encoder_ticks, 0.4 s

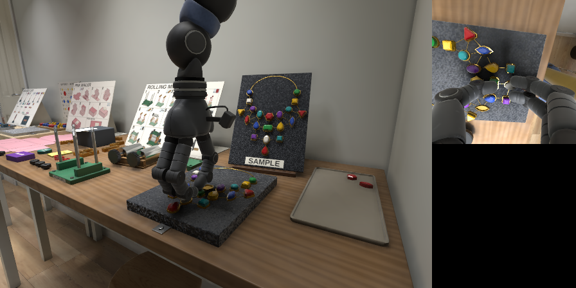R joints 1 97 -102 124 11 -26 -36, -13 -593 41, -2 2 -100, -49 87 3, 21, tips 0 -23 162, 15 20 160, -15 20 160. Torso joints 946. Base. Camera -388 -424 228, 84 -50 -23, -51 -86 -1
2061,3149,883,3458,2174,1755,1642,21,0,-23,162,15,20,160,-15,20,160,946,0,0,2048

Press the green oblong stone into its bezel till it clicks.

2053,3177,858,3392,2212,1839,1638,23,0,-24,160,15,21,160,-15,21,160,946,0,0,2048
